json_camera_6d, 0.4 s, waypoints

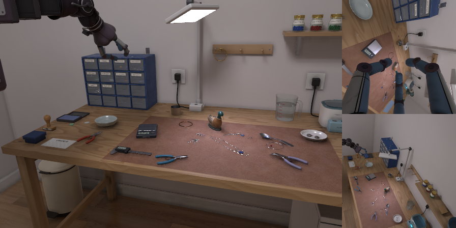R -202 -242 1060, 38 43 82, 74 -67 2, 36, tips 0 -26 147, 22 13 147, -22 13 146. Camera 491, -3 -94 -33
{"arm": {"position": [-0.202, -0.242, 1.060], "rotation": [-0.559, -0.600, 0.572, 0.739, -0.674, 0.016], "gripper": 0.036, "thumb": [0.000, -0.026, 0.147], "index": [0.022, 0.013, 0.147], "middle": [-0.022, 0.013, 0.146]}}

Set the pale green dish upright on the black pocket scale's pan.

{"arm": {"position": [-0.353, -0.307, 1.111], "rotation": [-0.401, -0.874, 0.276, 0.880, -0.451, -0.150], "gripper": 0.037, "thumb": [0.000, -0.026, 0.147], "index": [0.022, 0.013, 0.147], "middle": [-0.022, 0.013, 0.147]}}
